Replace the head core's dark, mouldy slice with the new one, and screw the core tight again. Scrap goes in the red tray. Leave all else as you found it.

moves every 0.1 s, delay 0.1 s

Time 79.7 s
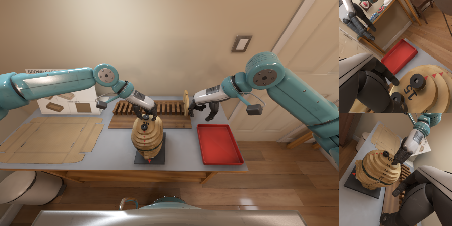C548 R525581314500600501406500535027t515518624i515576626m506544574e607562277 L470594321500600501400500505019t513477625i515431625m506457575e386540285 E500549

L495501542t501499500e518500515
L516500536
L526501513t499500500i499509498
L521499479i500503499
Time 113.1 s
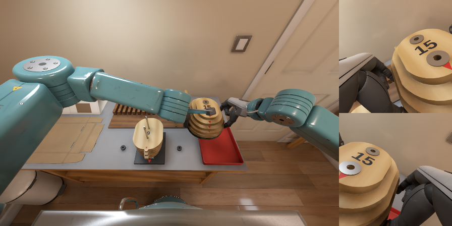C549 R553593320472596505508497600038t506512624i512586625m507544573e621568250 L517594321528596503507501400038t506489623i513416626m506457573e433538303 E500549

R525532499 L540530498500502498500e535529496
R524533499 L539531499e532542491
R523533499 L539532498e530550486
R522532498 L537532497e529548482
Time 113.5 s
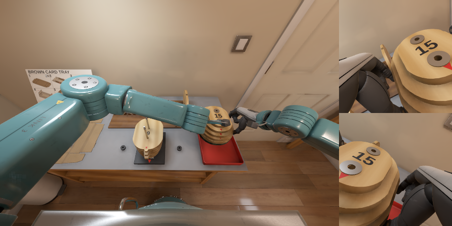C549 R568609320473596505509497600038t506511624i512586625m507544573e628559236 L532609321527596503506501400038t506489623i513416626m506457573e449555299 E500549

R520531499 L535530497e528543479
R515530499 L531529498e525536478
R511530499 L526528498e521532478
R505527499 L521526497e517527479
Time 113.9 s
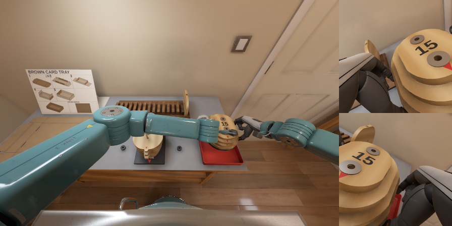C549 R579622320473596505509497600038t507511624i512586625m507544573e629558234 L543623321528596503506501400038t506489623i513416626m506457573e459571291 E500549

R501525499 L517524497e514519483
R498522499 L513521497e511515485
R495520499 L511518497e508515486
R494516499 L509514497e507512489
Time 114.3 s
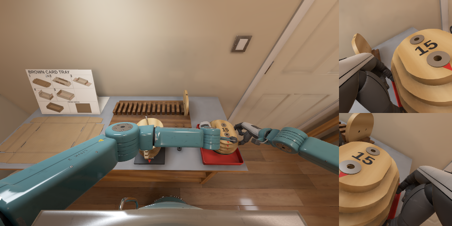C549 R583633320473596505508497600038t507511624i512585625m507544573e627563233 L547634321528596503506501400038t506489623i513417626m506457573e462579285 E500549

R492512499 L508510497
R492506500 L508504498
hold
hold
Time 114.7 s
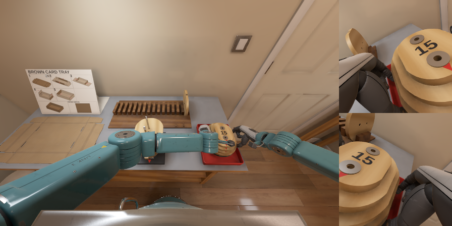C549 R583638320473596505509497600038t507511624i512585625m507544573e626565233 L547638321528596503506501400038t506490623i513417626m506457573e463581283 E500549

hold
R492500499499498503500 L508497496500501499500
R492503500499497504500 L508498495499500500500
R493506500 L508502495
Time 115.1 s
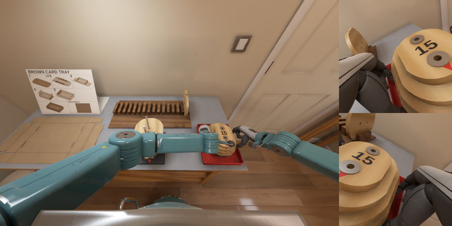C549 R583639320471596504507498600039t507511624i512585625m507544573e626565234 L547639321527596503507501400038t506490623i513417626m506457573e464581282 E500549

R492509500 L508507497
R492511499 L508509497
R492511500 L507509497
R491511500 L507509497
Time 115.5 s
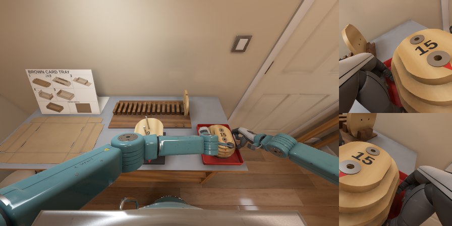C549 R583644320471596503507499600039t507511624i512585625m507544573e625568234 L547643320526596502507501400038t506490623i513417626m506457573e465582281 E500549

R492511500 L508509498
R492509500 L508507498e507505491
R492506500 L508505497500501498500e506506491
R491504499 L507503497e505503494
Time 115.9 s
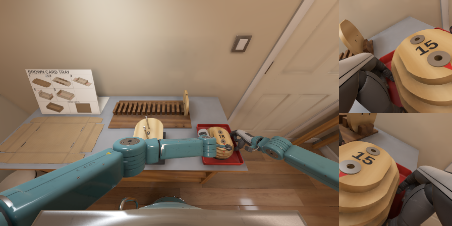C549 R583648320471596503507499600039t507511624i512585625m507544573e623572234 L547648321526597502507500400038t506490623i513417626m506457573e466585278 E500549

R492503499 L508500497e505501496
R493501500 L507499497
R494500500 L506499498
R495500500 L504498498
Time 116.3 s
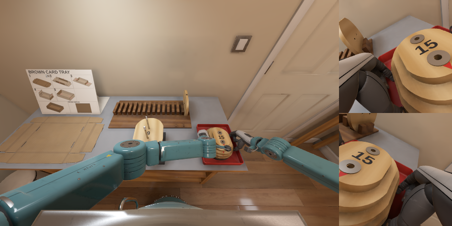C549 R584649320471595504507498600039t507511624i512585625m507544573e623572234 L547649321527596502507501400038t507489623i513416626m506457573e467586277 E500549

R497500500 L503498498
R498500499 L502498498
R499499499m500500499 L502498498
hold
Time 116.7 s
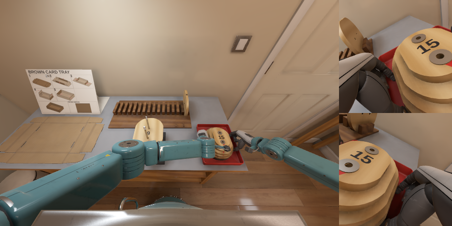C549 R584649320470595503506498600039t510510624i514584625m507544573e623571234 L546649320527596502506500400038t509490624i515417626m506457573e465586277 E500549

L502498499
Rt505501500
hold
hold
R499499501t505500500i501499500 L501498499t505501501i500500499
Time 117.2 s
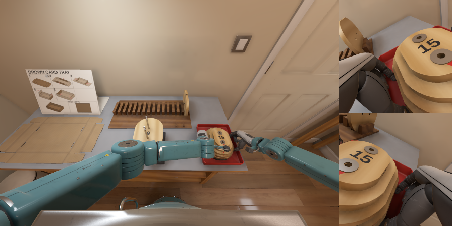C549 R584649319470595503506498600039t510510624i514584625m507544572e623571234 L546649320527596502506501400038t510490624i515417626m506457573e465586278 E500549

R501498500t505498501i501501500m500500501 L499497499t505502501i500498500m500500501
R501488500t505497501i501503500m500500502 L499488500t505503501i500496500
R500477500 L500477500t504503500m500500501
R500467501t504498500 L499467500t504502500m500500501
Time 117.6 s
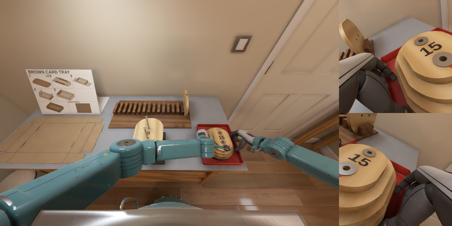C549 R585645320469595504506498600043t513507625i515586625m507544574e625568234 L546644320528596502506501400043t513493625i515414626m506457574e463586279 E500549

R502462500t504499500 L498462501t504501500e492488514
R504456500t501500500 L496457501t501500500e491485516
R505453500 L494453500e491484516
R506454500 L494455500e492479518
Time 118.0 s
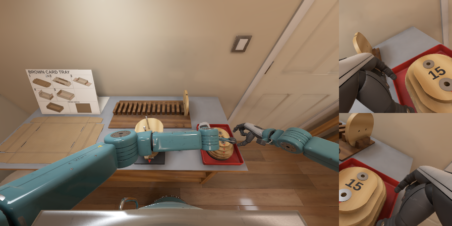C549 R586629320469595504506498600044t516506625i515587625m507544574e629558233 L545629320528596502506501400044t516494625i515413626m506457574e460582284 E500549

R505459500t499500500 L495459500e494476518
R505466500 L495466500e495476516
R504472500 L496473500e496478513
R502484500 L498484500e498485508
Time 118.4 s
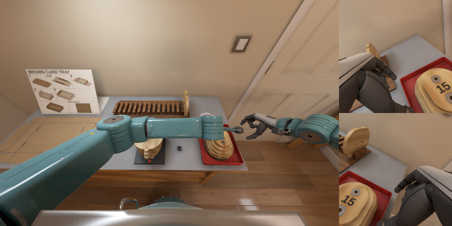C549 R588612320469595504506498600044t515506625i515587625m507544574e631540232 L542611320528596502506501400043t516493625i515413626m506457574e457570292 E500549

R500495500
R500500500
hold
hold
R500500500t500498500i501503500m499500504
